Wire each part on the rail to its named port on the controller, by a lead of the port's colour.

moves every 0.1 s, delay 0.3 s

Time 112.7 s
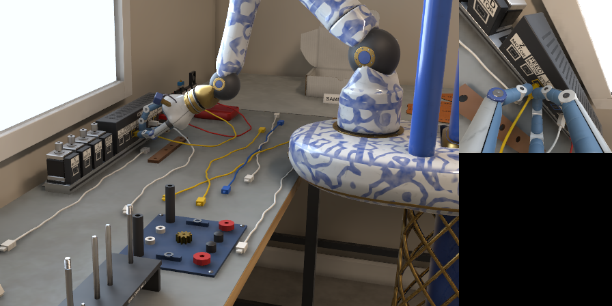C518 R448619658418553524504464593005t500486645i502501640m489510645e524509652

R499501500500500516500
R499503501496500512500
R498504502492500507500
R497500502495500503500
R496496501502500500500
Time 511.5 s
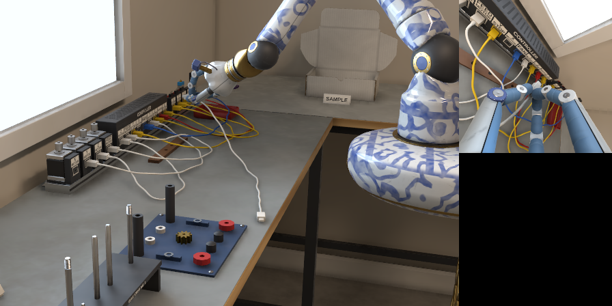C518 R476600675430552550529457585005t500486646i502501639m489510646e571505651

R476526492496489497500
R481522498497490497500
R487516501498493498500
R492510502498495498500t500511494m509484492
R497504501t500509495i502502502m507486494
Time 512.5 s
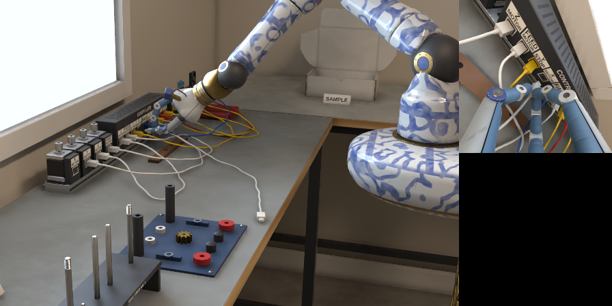C518 R455619666423560523499464593007t500485646i503502640m487509646e560523657

hold
R495500502502499497500
R490498503503498495500
R488497501503499496500i499500500m506493496
R492498500503500498500t500505498i500501500
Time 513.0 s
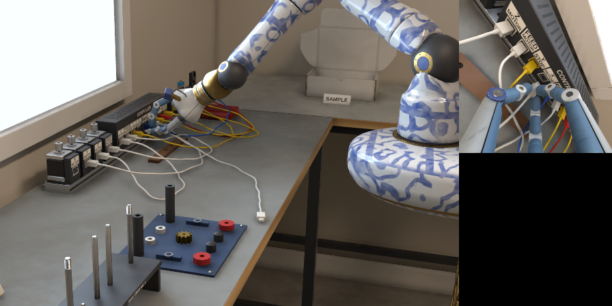C518 R455619666424560523499464593012t500485646i508505643m485508646e559523656

R495499500
R496499500m505494497
R498500502
R499501503t500506497i499499499m506494496
R499502502497500501500t500507497i498498499m508493496
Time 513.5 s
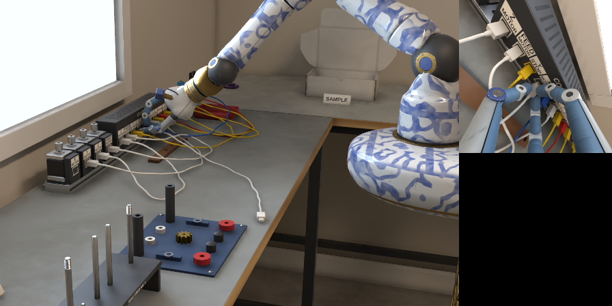C518 R451619667426563525496459591012t500485646i508505643m486508646e555522650

R498502501496500501500t500508496i496497498m509492495
R498500500501500500500t500509496i495497498m511491494
R498499499507500498500t500510495i495497497m512490493
R498499499505500499500t500511494i495497496m513489491
R499500500499500501500i497498497
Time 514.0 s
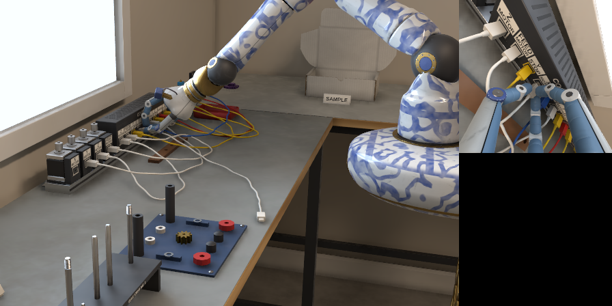C518 R450619667426563523496462592010t500485646i507504642m486508646e556523652

R500501502497500501500i498499499m512487492
R499500501m510486493
hold
hold
hold
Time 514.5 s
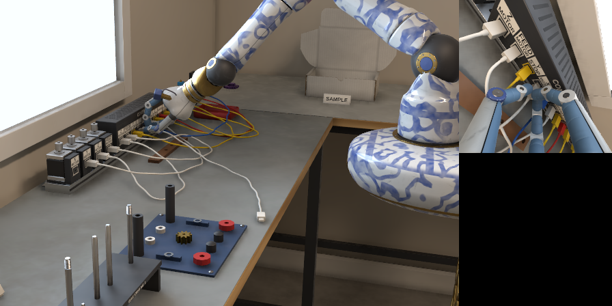C518 R450619667426563525496459591004t500486645i501501638m489510645e554522650

hold
hold
hold
hold
Rm509485492
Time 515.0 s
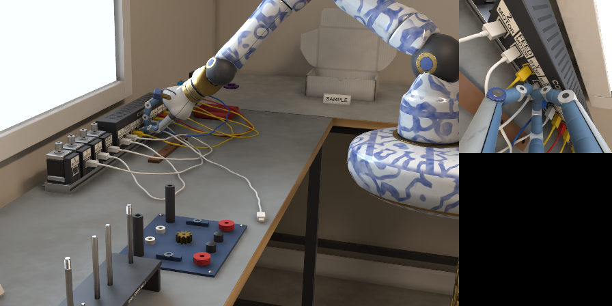C518 R450619667426563525496459591004t500486645i500500639m489510645e554522650

hold
hold
hold
hold
hold
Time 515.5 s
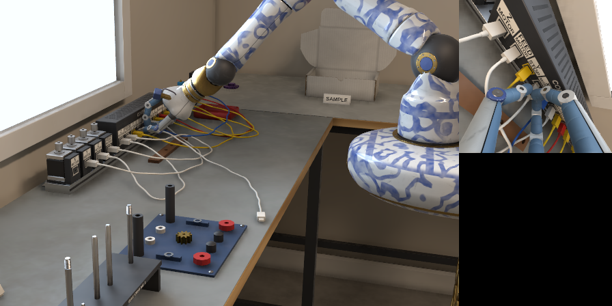C518 R450619667426563525496459591004t500486645i500500639m488509645e554522650

hold
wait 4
Rt501511495m509485493
hold
hold
hold
